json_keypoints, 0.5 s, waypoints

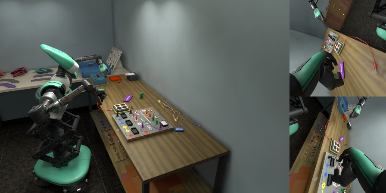R 437 -290 1005, 43 -4 -90, 9 100 0, 13, tips 18 27 106, 17 67 108, 6 43 74, -10 40 67, -21 39 60. L 433 293 1002, 41 4 -91, -10 100 0, 13, tips 17 -27 107, 18 -67 108, 6 -44 74, -10 -40 66, -21 -39 60. Base. Camera 582 -1669 1667, 11 91 -41, 99 -12 0
{"right": {"points": [385.9, -285.6, 1113.0, 435.7, -306.9, 1004.7, 438.6, -273.9, 1004.6], "thumb": [17.7, 27.2, 106.2], "index": [17.3, 67.1, 107.7], "middle": [6.3, 43.4, 74.4], "ring": [-10.1, 40.1, 66.7], "little": [-21.0, 38.7, 59.6]}, "left": {"points": [383.9, 288.2, 1110.9, 431.7, 309.7, 1001.7, 434.9, 276.4, 1001.6], "thumb": [17.4, -26.8, 106.8], "index": [17.6, -66.6, 107.6], "middle": [5.8, -43.7, 74.1], "ring": [-9.8, -40.4, 66.1], "little": [-21.0, -39.0, 59.8]}, "base": [0.0, 0.0, 0.000]}

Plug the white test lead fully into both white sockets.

{"right": {"points": [385.6, -284.7, 1113.1, 435.4, -306.3, 1004.8, 438.4, -272.7, 1004.7], "thumb": [17.5, 26.6, 106.3], "index": [17.4, 67.3, 107.7], "middle": [6.1, 43.6, 75.2], "ring": [-10.2, 40.1, 66.6], "little": [-21.5, 39.5, 58.9]}, "left": {"points": [383.7, 288.2, 1111.0, 431.6, 309.6, 1001.8, 434.8, 276.6, 1001.8], "thumb": [17.8, -27.1, 107.4], "index": [17.5, -67.3, 107.7], "middle": [5.8, -43.8, 74.1], "ring": [-9.9, -40.1, 66.3], "little": [-20.7, -38.9, 59.9]}, "base": [15.3, -31.4, 0.001]}
